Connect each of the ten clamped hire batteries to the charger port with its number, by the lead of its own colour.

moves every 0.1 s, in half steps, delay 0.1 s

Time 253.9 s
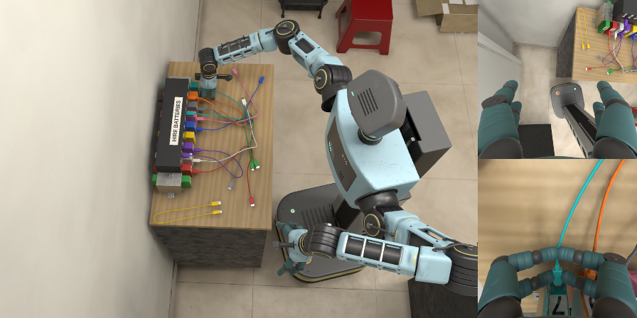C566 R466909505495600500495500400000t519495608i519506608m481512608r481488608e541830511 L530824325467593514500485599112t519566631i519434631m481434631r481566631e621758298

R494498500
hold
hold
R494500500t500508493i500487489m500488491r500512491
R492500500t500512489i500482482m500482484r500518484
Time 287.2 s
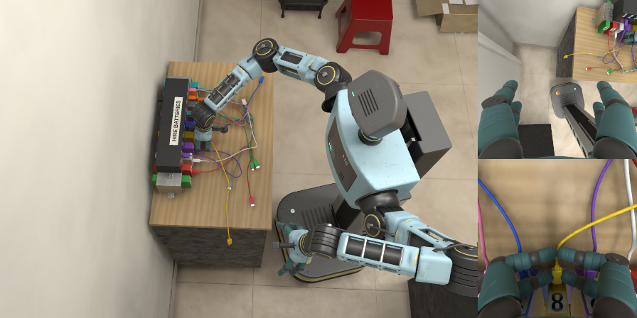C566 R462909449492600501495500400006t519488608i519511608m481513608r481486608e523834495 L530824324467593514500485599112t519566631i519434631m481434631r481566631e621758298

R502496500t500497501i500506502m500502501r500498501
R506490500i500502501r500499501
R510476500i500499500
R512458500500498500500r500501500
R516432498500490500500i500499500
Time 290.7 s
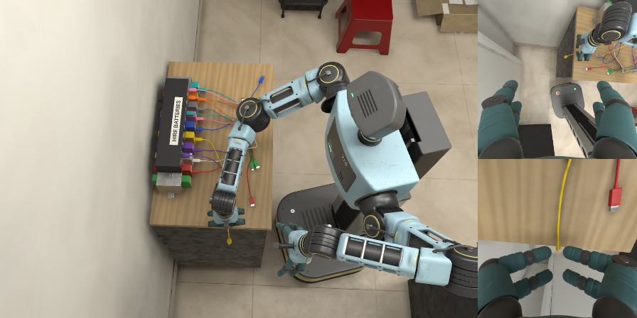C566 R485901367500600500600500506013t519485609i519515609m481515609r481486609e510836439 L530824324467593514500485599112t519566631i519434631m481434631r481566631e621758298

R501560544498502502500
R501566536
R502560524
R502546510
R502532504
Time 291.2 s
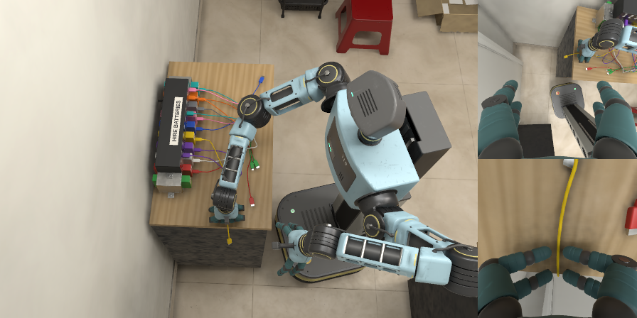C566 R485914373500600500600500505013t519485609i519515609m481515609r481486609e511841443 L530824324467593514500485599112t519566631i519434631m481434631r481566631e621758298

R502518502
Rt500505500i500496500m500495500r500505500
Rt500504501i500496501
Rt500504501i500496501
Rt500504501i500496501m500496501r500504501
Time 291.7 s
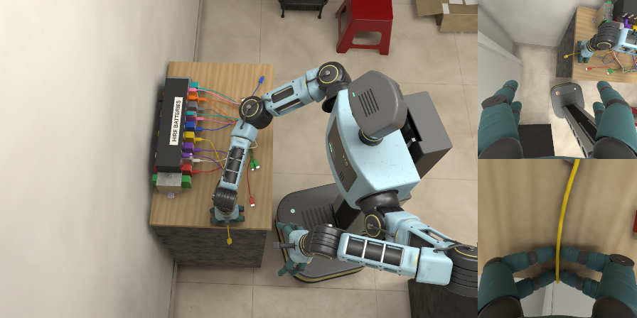C566 R485915373499600500600501505004t519490608i519510608m481510608r481491608e511841443 L530824324467593514500485599112t519566631i519434631m481434631r481566631e621758298

Rm500496501r500504501
Rt500503502i500497502
Rt500504501i500496501m500501501r500499501
Rt500504501i500496501
Rt500504501i500496501
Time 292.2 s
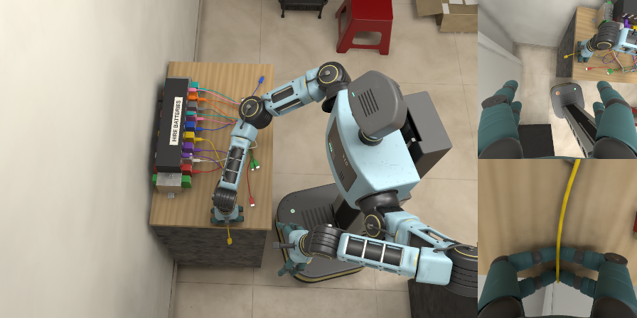C566 R485915373499600500600501505000t519495608i519507608m481509608r481491608e511841443 L530824324467593514500485599112t519566631i519434631m481434631r481566631e621758298

Rt500504501
Rt500505500
Ri500495500
Rt500501499i500498499m500498499r500502499
Rt500503498i500495497m500496498r500504498
Rt500504497i500493496m500493496r500507496
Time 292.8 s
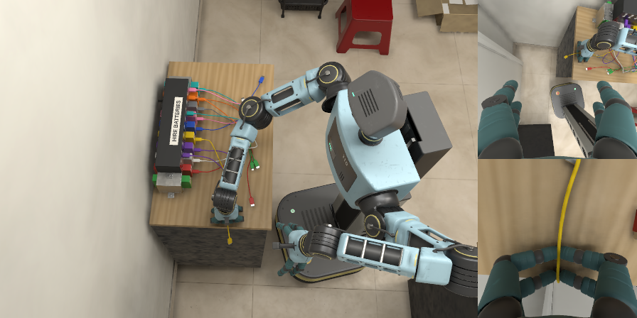C566 R485915373499600500600501505000t519496609i519507609m481509608r481492608e511841442 L530824324467593514500485599112t519566631i519434631m481434631r481566631e621758298

Ri500493496
hold
hold
R504494504
R504476506
R504444510
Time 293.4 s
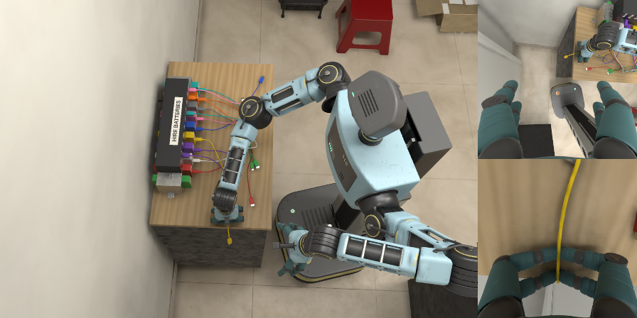C566 R485915373500600500600500505000t519496609i519507608m481509608r481492608e511841443 L530825324467593514500485599112t519566631i519434631m481434631r481566631e621758298

R504418514500504500500
R506412520500526500500
R503418526500552498500
R501436536500572498500
R499452548500584498500
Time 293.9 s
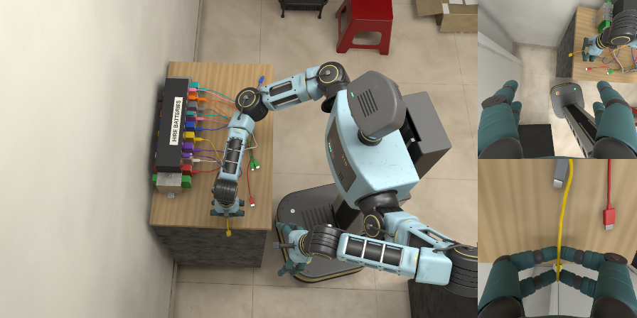C566 R486899376499600499599500487000t519496609i519507609m481509609r481492609e508837451 L530824324467593514500485599112t519566631i519434631m481434631r481566631e621758298

R497472558500590498500e501498552
R497488562500592500500e505502554
R499502562500590500500
R505516560500590498500
R513536550500586498500
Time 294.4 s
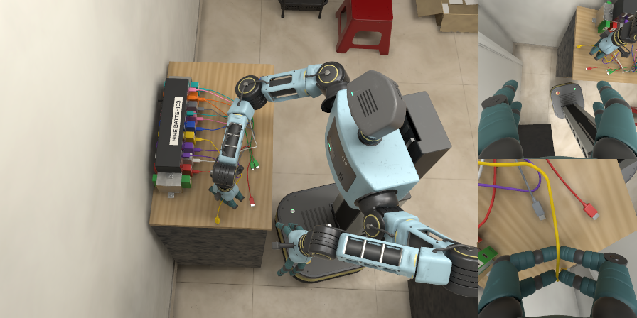C566 R485895388499600499570500428000t519496609i519507609m481509609r481492609e510838463 L530824324467593514500485599112t519566631i519434631m481434631r481566631e621758298

R523556536502578498500
R536570525502552500500
R544576517500528500500
R544566511
R538548507
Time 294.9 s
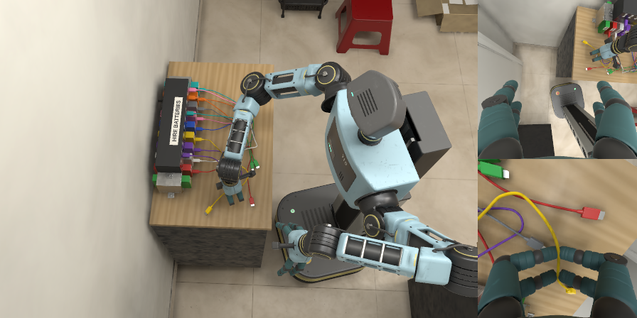C566 R491908395500600500533500406000t519496609i519507609m481509609r481492609e515845468 L530824324467593514500485599112t519566631i519434631m481434631r481566631e621758298

R524528504
hold
hold
hold
hold
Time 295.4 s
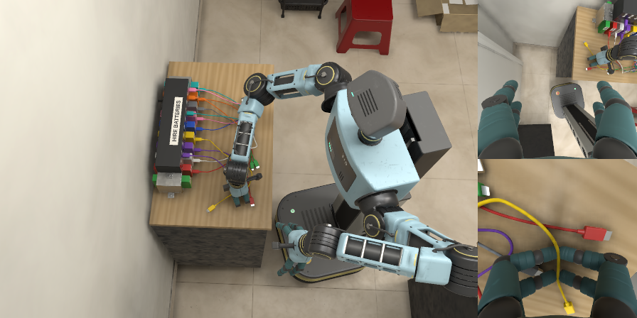C566 R495913396500600499533499406000t519496609i519507609m481509609r481492609e516847469 L530824324467593514500485599112t519566631i519434631m481434631r481566631e621758298

hold
hold
R500498504
hold
hold
R502500502
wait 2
Rt500502498i500495497m500496497r500504497
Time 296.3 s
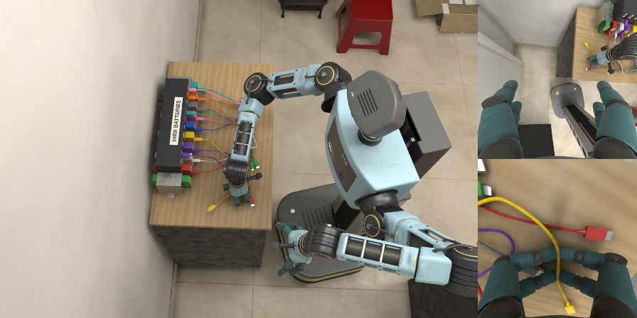C566 R495913396500600499533499406000t519496609i519507609m481509609r481492609e516847469 L530824324467593514500485599112t519566631i519434631m481434631r481566631e621758298

Rt500493500i500504499m500504499r500496499
Rt500487500i500513500m500512500r500487500
Rt500484500i500516501m500515501r500484501
Rt500487500i500513501
Rt500492500
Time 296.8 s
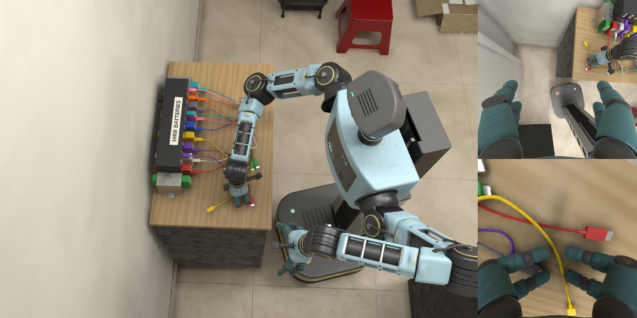C566 R495913396500600499533499406025t519480609i519521609m481521609r481478609e516847469 L530824324467593514500485599112t519566631i519434631m481434631r481566631e621758298

hold
Rr500499500
hold
hold
R500498504
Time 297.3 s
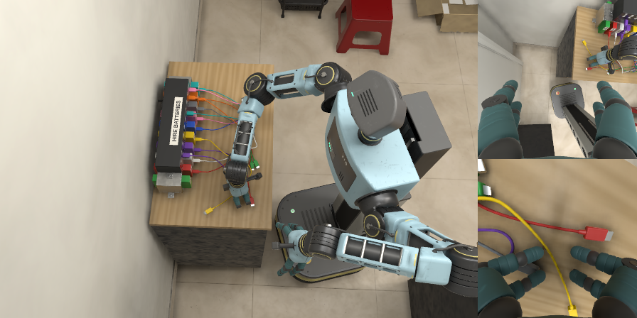C566 R495913396500600499533500406032t519476609i519524609m481524609r481476609e516847469 L530824324467593514500485599112t519566631i519434631m481434631r481566631e621758298

hold
R500498506
R500498508
R498496510
R498494508
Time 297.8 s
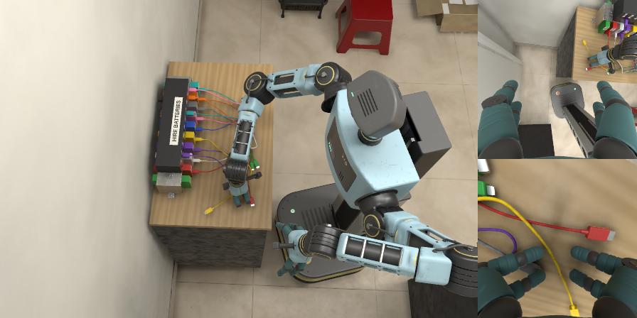C566 R495913397500600499533499406032t519476609i519524609m481524609r481476609e516846470 L530824324467593514500485599112t519566631i519434631m481434631r481566631e621758298

R500490506
R500484504
R500476504
R500466502
R496448498500498500500t500505500i500495500m500495500r500505500
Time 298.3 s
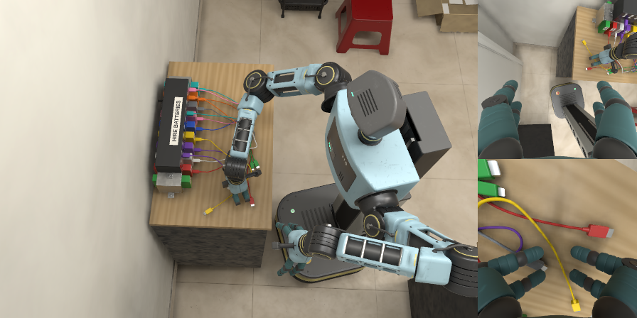C566 R494909398500600499533499406032t519476609i519524609m481524609r481476609e516845471 L530824324467593514500485599112t519566631i519434631m481434631r481566631e621758298

R488428492500494500500
R472412481500488500500t500505500i500495500m500495500r500505500
R453408467500484500500t500501499i500498499m500499499r500501499
R433430455502478500500t500503499i500496498m500496498r500504498
R417466444500476500500t500501500i500498499m500498499r500502499
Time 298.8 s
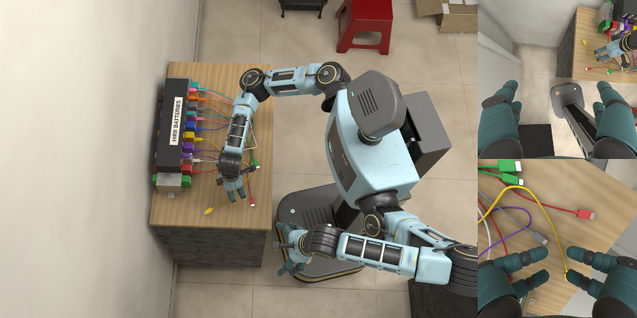C566 R487892393500600499541500409020t519482608i519518609m481519608r481481608e511839466 L530824324467593514500485599112t519566631i519434631m481434631r481566631e621758298

R413504442500476500500t500502499i500496498m500496498r500504498
R419536446500478500500t500499501i500501501m500501501r500499501
R435548457500484502500t500501500i500498500m500499500r500501500
R453544469500490504500t500500501i500501502m500501502r500499502
R468530481498494504500i500501501m500500501r500500501
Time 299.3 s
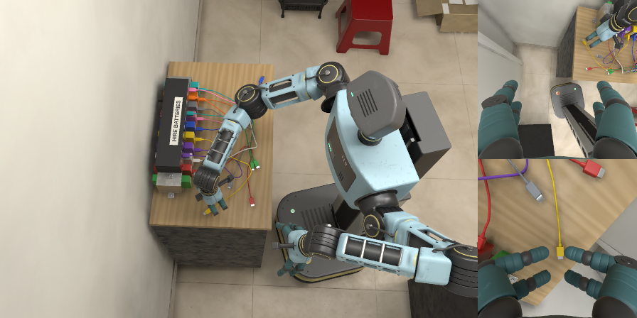C566 R470897382501600500554500416017t519483609i519516608m481517608r481483608e508837448 L530824324467593514500485599112t519566631i519434631m481434631r481566631e621758298

R484516492
hold
hold
hold
hold
R508512502
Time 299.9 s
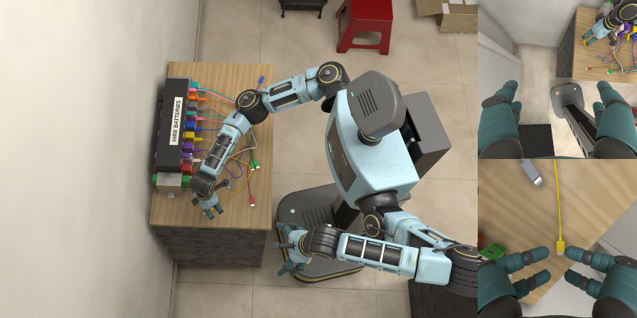C566 R468900381500600500555500416018t519483609i519517609m481517609r481483609e509837446 L530824324467593514500485599112t519566631i519434631m481434631r481566631e621758298

R514528504
R520550506502498500500e508516502
R524566508e510520500
R518566506
R512558504500498500500
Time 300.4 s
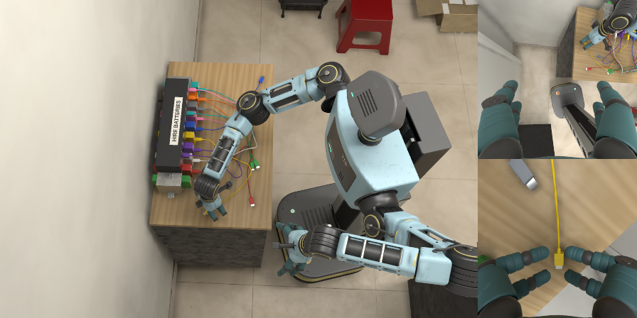C566 R472910381500600500556500417018t519483609i519517609m481517609r481483609e510840446 L530824324467593514500485599112t519566631i519434631m481434631r481566631e621758298

R506542502
R504530502
R502516502
Rt500505501i500495501m500496501r500504501
Rt500504501i500496501
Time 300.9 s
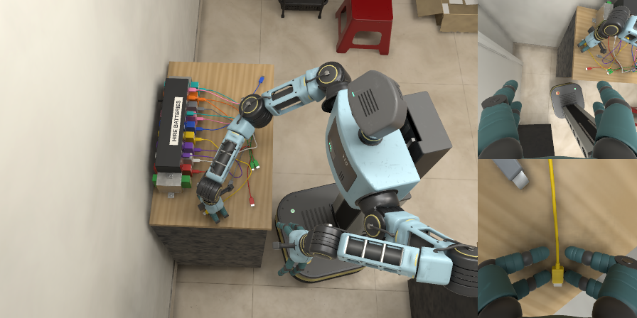C566 R472915381500600500556500417016t519484608i519516608m481516608r481484608e512842444 L530824324467593514500485599112t519566631i519434631m481434631r481566631e621758298

Rt500504501i500496501m500496501r500504501
Rt500504501i500496501m500501501r500499501
Rt500504501i500496501
Rt500504501i500496501
Rt500504501i500496501
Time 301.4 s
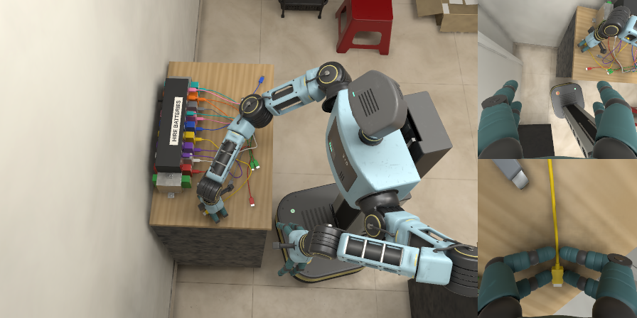C566 R472915381500600500556500417001t519492608i519509608m481515608r481486608e512842444 L530824324467593514500485599112t519566631i519434631m481434631r481566631e621758298

Rt500504501i500496501
Rt500504501i500496501
Rt500504501i500496501
Rt500501500i500499500m500499500r500501500
Rt500502498i500496497m500496498r500504498
Rt500503497i500494496m500493497r500507497
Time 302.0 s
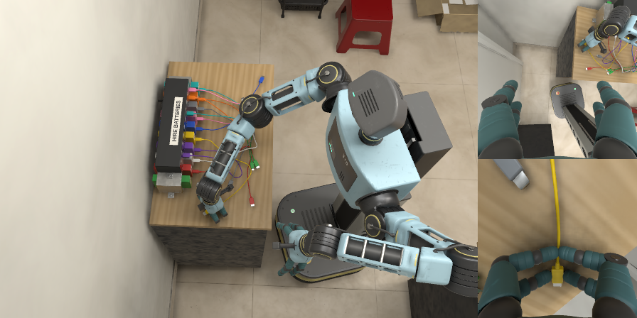C566 R472915381500600500556500417000t519494609i519508609m481515608r481485608e512842444 L530824324467593514500485599112t519566631i519434631m481434631r481566631e621758298

Ri500493496r500507497
Rt500504498
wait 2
R502502504t500505497i500492495m500493496r500507496
R502494504m500492496r500508496
R502482502i500491495
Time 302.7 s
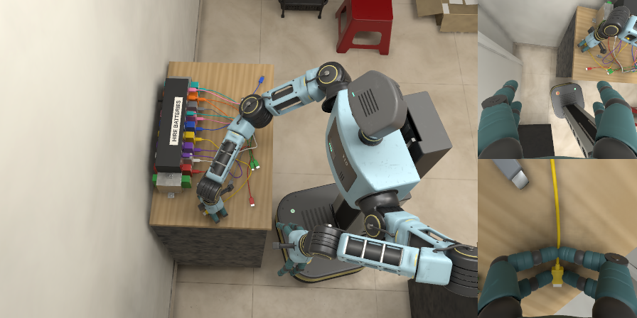C566 R472915381500600500556500417000t519494608i519508608m481514608r481487608e511842445 L530825324467593514500485599112t519566631i519434631m481434631r481566631e621758298

R502470502
R502464502
R502468504
R502480502
hold
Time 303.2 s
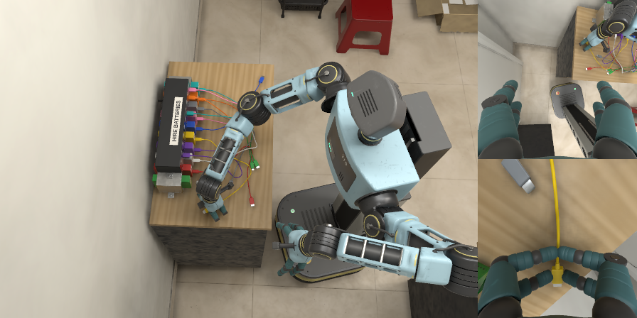C566 R472909382500600500556500417000t519494609i519507609m481513608r481486608e510840447 L530824324467593514500485599112t519566631i519434631m481434631r481566631e621758298

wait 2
R502498502
hold
R504494508
R510484518500502500500
R521468538500504502500
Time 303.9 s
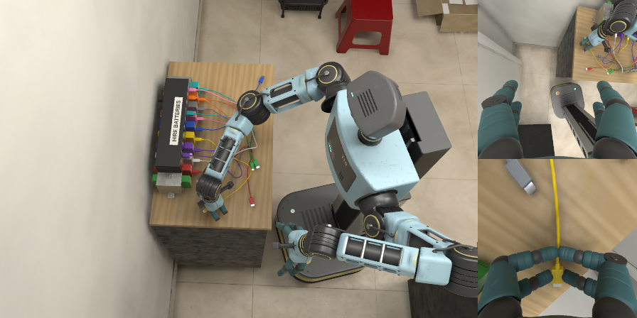C566 R473908382500600501556500417000t519494609i519507609m481513608r481486608e510840448 L530824324467593514500485599112t519566631i519434631m481434631r481566631e621758298

R535452559498508502500
R544438579498512500500
R550428591500516500500
R554422595500518500500
R556420597500522498500
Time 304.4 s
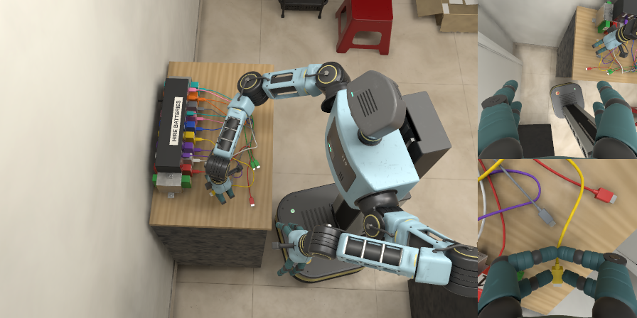C566 R481895398498600499548500412000t519494609i519507609m481513608r481486608e511838469 L530824324467593514500485599112t519566631i519434631m481434631r481566631e621758298

R556420597500522498500
R556422599502524498500
R548436605502526500500e540460599
R536460611502526500500e550458599
R518486618500526498500
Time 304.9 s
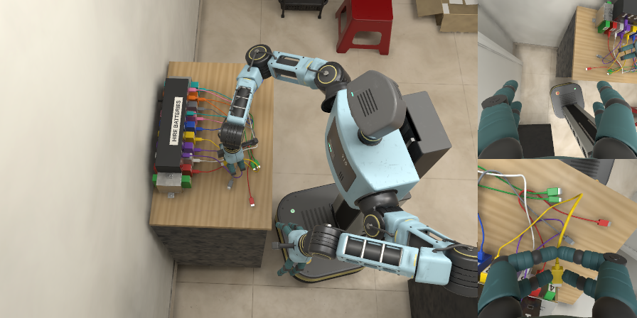C566 R492880419497600499532500405000t519494609i519507609m481513608r481486608e519831492 L530824324467593514500485599112t519566631i519434631m481434631r481566631e621758298

R497504626500526498500
R483512630500526500500
R477512632500526500500
R473510631500526500500
R471510631502524502500r500508495
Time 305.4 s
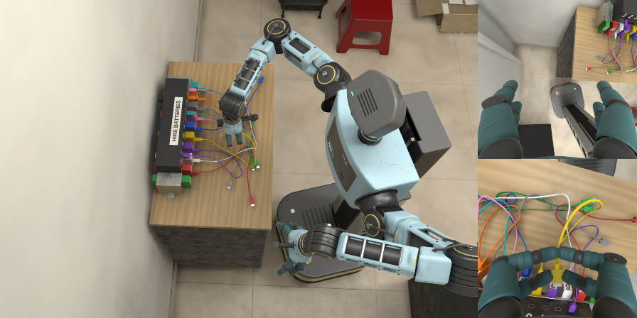C566 R489882447497600499513499401000t519494609i519507609m481513608r481486608e535821510 L530824324467593514500485599112t519566631i519434631m481434631r481566631e621758298

R463510627502522502500
R448512621502520502500
R428516603502518502500
R406522582502516502500
R399526558500512502500
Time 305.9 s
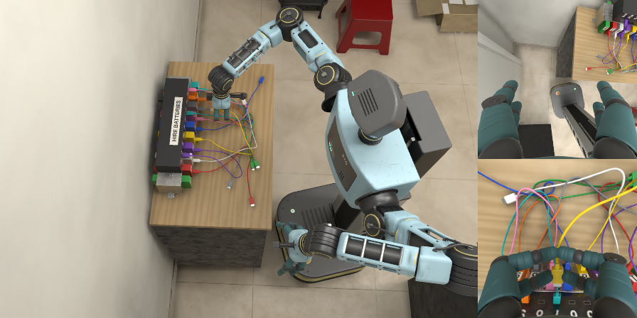C566 R476885472496600499498499400000t519494609i519507609m481513608r481486608e541817514 L530824324467593514500485599112t519566631i519434631m481434631r481566631e621758298

R407528536
R428526521
R450524507502500502500
R470518501
hold
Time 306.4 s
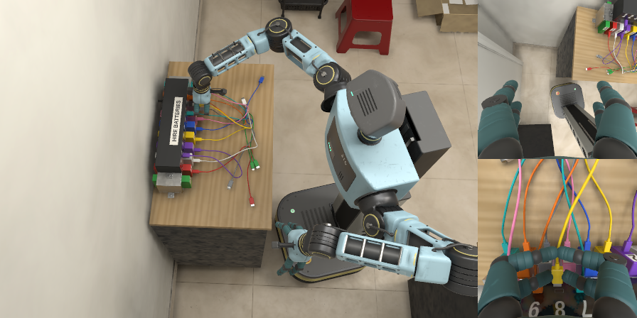C566 R461891477497600499495499400000t519494609i519507609m481513608r481486608e532824507 L530824324467593514500485599112t519566631i519434631m481434631r481566631e621758298

hold
hold
R500498498
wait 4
R502498498
hold
R502498498
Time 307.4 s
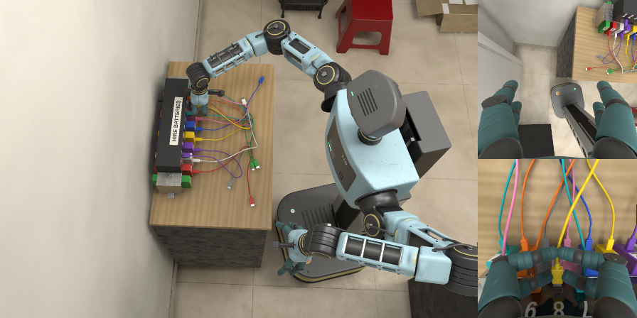C566 R460892477496600500495500400000t519494609i519507609m481513608r481486608e532824507 L530824324467593514500485599112t519566631i519434631m481434631r481566631e621758298

R502498498
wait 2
R498496498t500507495i500490492m500490493r500510493
R494496498m500489493r500511493
R492496500i500489491
R490498500
R490498500
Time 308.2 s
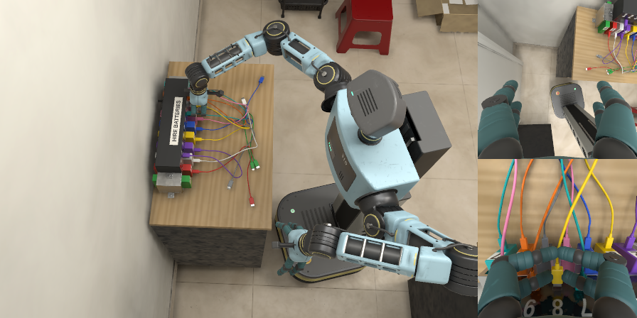C566 R459891477496600500495499400000t519494608i519507608m481513608r481487608e531825506 L530824324467593514500485599112t519566631i519434631m481434631r481566631e621758298

R492500500
R494500500r500511492
R494500500
hold
hold
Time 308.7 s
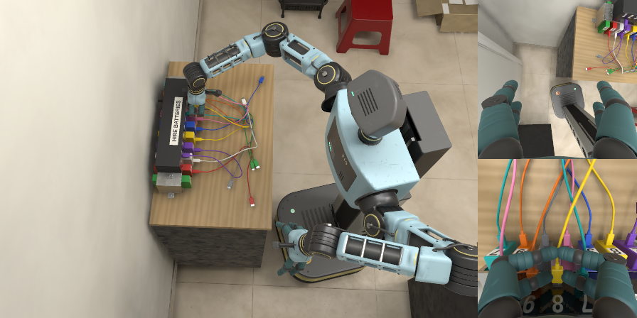C566 R457891477496600500495500400000t519494608i519506608m481513608r481486608e530825505 L530824324467593514500485599112t519566631i519434631m481434631r481566631e621758298

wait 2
R496500500
R492502500t500511491i500484486m500485488r500516487
R488502500t500513488i500481481m500481483r500520482
R486502500
R484502500i500481480e488498490
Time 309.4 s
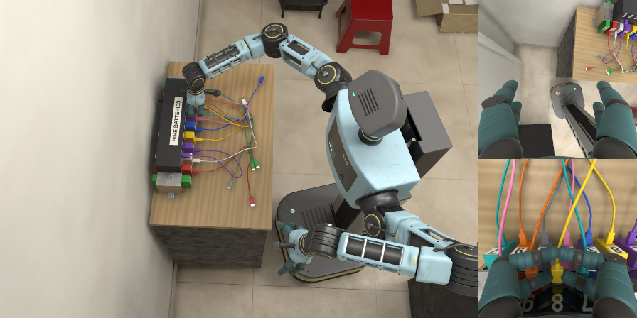C566 R456891477496600500495500400000t519495608i519506608m481512607r481487608e529826504 L530824324467593514500485599112t519566631i519434631m481434631r481566631e621758298

R484502500t500513488
R488502500
hold
hold
hold
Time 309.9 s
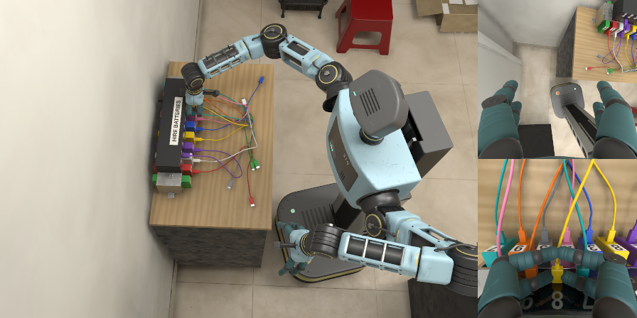C566 R455891477495600500495500400000t519495608i519506608m481512607r481487608e528825503 L530824324467593514500485599112t519566631i519434631m481434631r481566631e621757298

R494502500t500511489i500483482m500483485r500518484
R496502500t500503495i500492491m500490493r500511492
R498500500t500493500i500504499m500499500r500502499
R502498500t500490501i500509501m500503502r500498501
Rt500490502i500511502m500503502r500498501
Rt500495501i500508502
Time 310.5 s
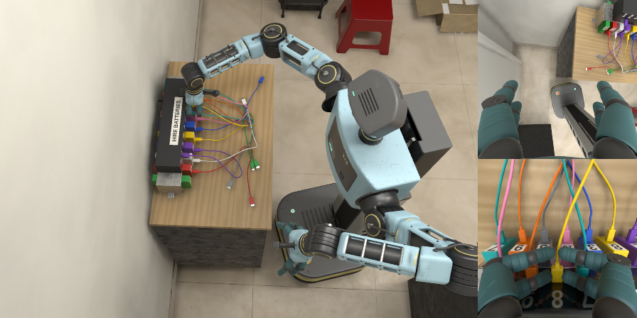C566 R455891477495600500495499400011t519486609i519513608m481514608r481485609e528825504 L530824324467593514500485599112t519566631i519434631m481434631r481566631e621757298

R502498498i500503501m500503502
R506494498
R514482498
R526472503502502500500t500499500i500501500m500505501r500498500
R550464513502514500500m500503500
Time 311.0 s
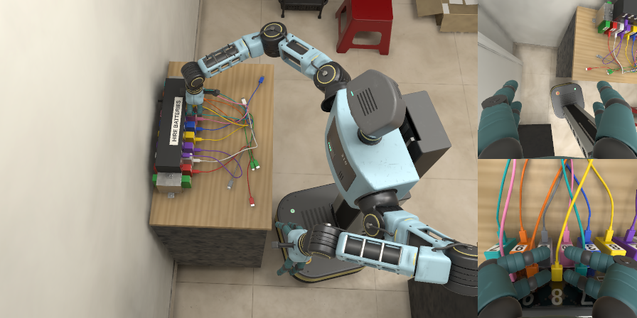C566 R457889477496600500495500400016t519484609i519516609m481517610r481484609e530824505 L529824324467593514500485599112t519566631i519434631m481434631r481566631e621758298

R571464527500526500500m500501500r500499500
R585474544498544498500m500499499
R587486556498558498500
R587498562498568496500
R583504562498574496500
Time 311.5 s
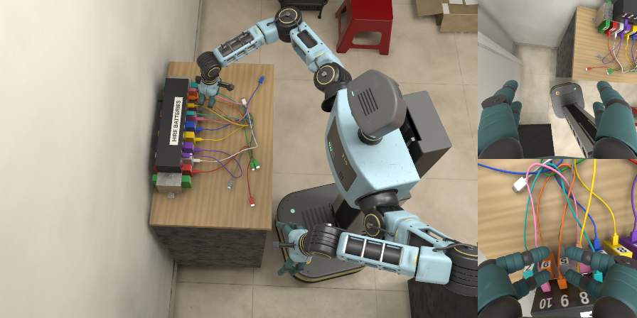C566 R473884486496600501463500407017t519483609i519517609m481518609r481483609e544814515 L530824325467593514500485599112t519566631i519434631m481434631r481566631e621758298

R581506560498578496500
R579508558498580498500
R577512556498582498500
R575516556498582498500e554458509
R573520555498582498500
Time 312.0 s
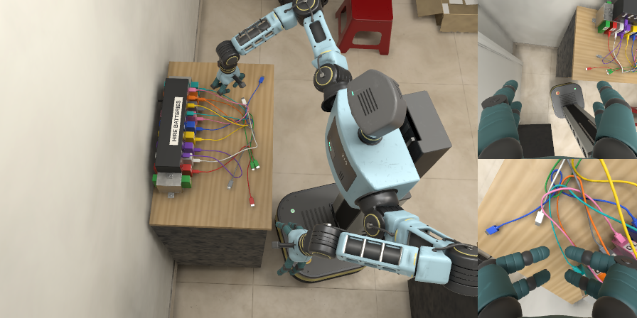C566 R490887499498600502417499444017t519483609i519517609m481517609r481483609e558803520 L530824324467593514500485599112t519566631i519434631m481434631r481566631e621758298

R573524553498582498500
R573526555498582498500
R575528556498580498500
R577528556498578498500
R579530558500574500500
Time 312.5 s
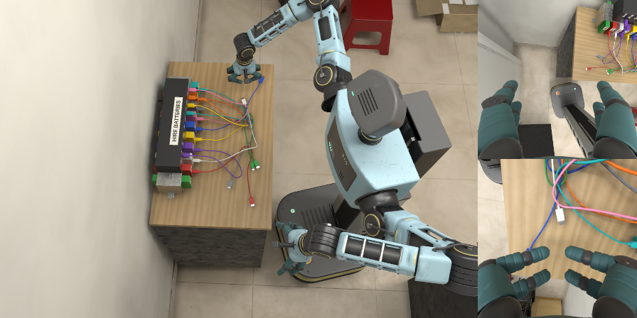C566 R505893511500600500400500501017t519483609i519517609m481517609r481483609e568795520 L530824325467593514500485599112t519566631i519434631m481434631r481566631e621758298

R577530558500566500500
R575530556500558500500
R563524547500542500500
R547518535500526500500
R528510521500512500500
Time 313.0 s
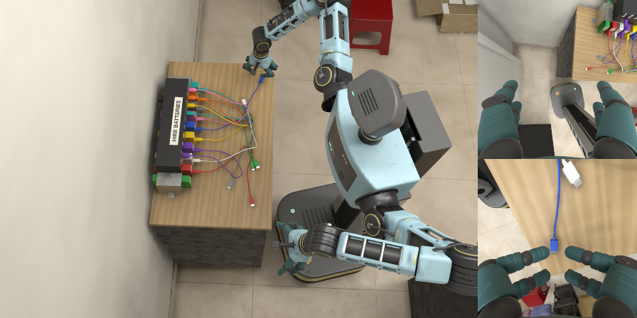C566 R520899522500600500408500540017t519483609i519517609m481517609r481483609e574789518 L530824325467593514500485599112t519566631i519434631m481434631r481566631e621758298

hold
hold
hold
R498510490
R492524480
R487546468500498500500
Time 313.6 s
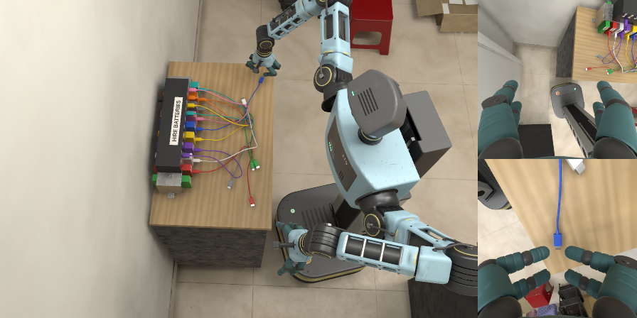C566 R521901522500600500409500542017t519483609i519517609m481517609r481483609e573790519 L530824325467593514500485599112t519566631i519434631m481434631r481566631e621758298

R483562462
R487566470500498500500
R494560480
R500544490
R502530496
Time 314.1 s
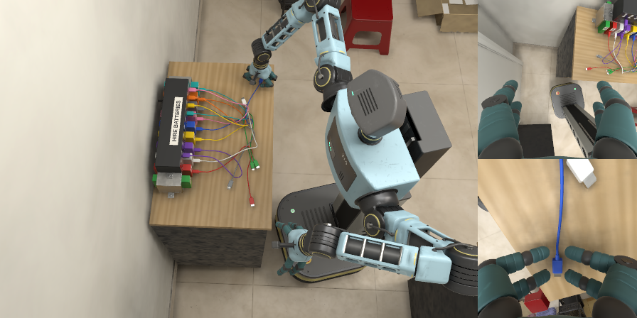C566 R518913516500600500409500541017t519483609i519517609m481517609r481483609e564798520 L530824325467593514500485599112t519566631i519434631m481434631r481566631e621758298

R502516498
R502510500t500505500i500495500m500496500r500505500
Rt500504501i500496501m500496501r500504501
Rt500504501i500496501m500496501r500504501
Rt500504501i500496501m500502501r500498501
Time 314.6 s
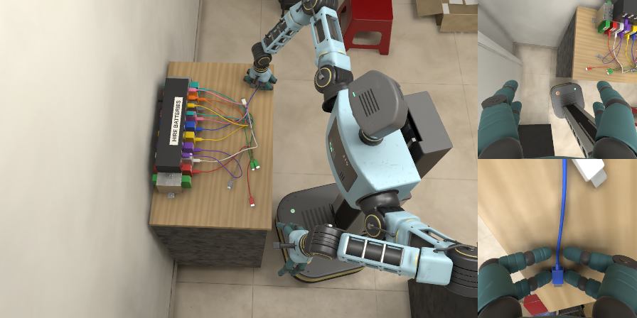C566 R518915516500600500409500541009t519487608i519513608m481515608r481486608e564799520 L530824324467593514500485599112t519566631i519434631m481434631r481566631e621758298

Rt500504501i500496501m500502501
Rt500504501i500496501
Rt500504501i500496501
Rt500504501i500496501
Rt500504501i500496501
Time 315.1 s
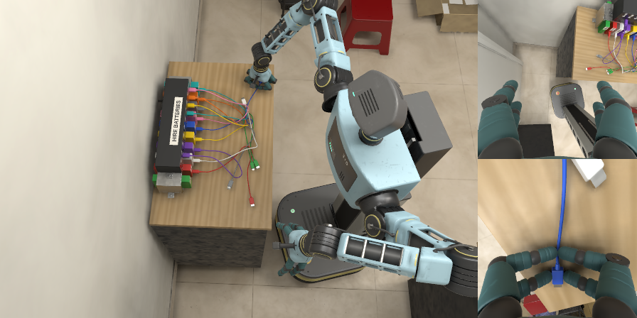C566 R518915516500600500409500541000t519494608i519508608m481515608r481485608e564799520 L530824324467593514500485599112t519566631i519434631m481434631r481566631e621758298

Rt500504501i500496501
Rt500501499i500499499m500499500r500501500
Rt500502498i500496497m500495498r500504498
Rt500504497i500493496m500493497r500507497
Ri500493496m500494497
